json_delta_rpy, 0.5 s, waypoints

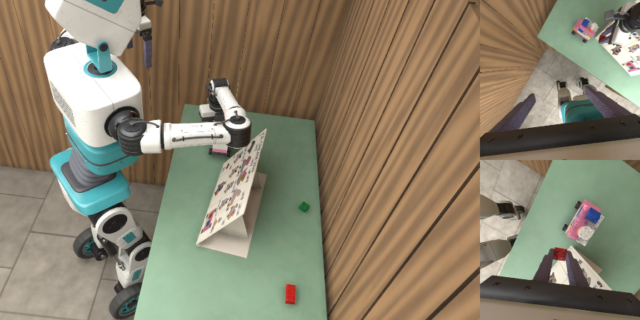R 448 -128 901, -1 0 -100, 94 -35 -1, 31. L 273 137 1196, 0 0 -100, 0 -100 0, 128. Base. Camera -361 -1124 2182, 47 49 -74, 79 -61 11

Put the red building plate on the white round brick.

{"right": {"position": {"x": 71.1, "y": 40.0, "z": 18.8}, "rotation": {"roll": 0.1, "pitch": -0.7, "yaw": -21.8}, "grip": 0.00}, "left": {"position": {"x": -0.1, "y": 0.0, "z": -1.1}, "rotation": {"roll": -0.1, "pitch": 0.0, "yaw": 0.0}}, "base": {"forward": 0.0, "left": 0.1, "turn_left": 0.0}}
